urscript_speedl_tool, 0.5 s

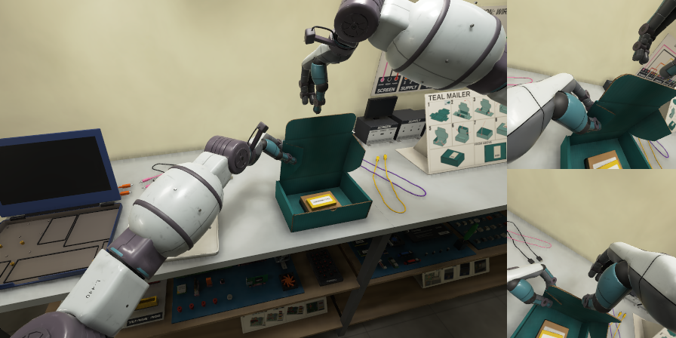R 161 258 676, 0 100 0, -21 0 98, 44, tips 21 25 153, 29 89 154, 6 90 154. L 98 421 649, 81 57 18, 21 0 -98, 2, tips 24 -36 156, 30 -58 148, 5 -60 147. Base. Camera 586, -1 58 81, 100 2 0

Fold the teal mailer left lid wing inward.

speedl(in_tool([0.028, 0.009, 0.053, 0.00, 0.00, 0.00]), a=5) # right
rq_move(147) # right
set_thumb([0.002, 0.001, 0.000]) # right
set_index([0.000, 0.000, 0.000]) # right
set_middle([0.000, 0.000, 0.000]) # right
speedl(in_tool([0.000, 0.000, 0.000, 0.00, 0.00, 0.00]), a=5) # left
rq_move(255) # left
set_thumb([0.000, 0.000, 0.000]) # left
set_index([0.000, 0.000, 0.000]) # left
set_middle([0.000, 0.000, 0.000]) # left
set_base([0.000, 0.000, 0.000])
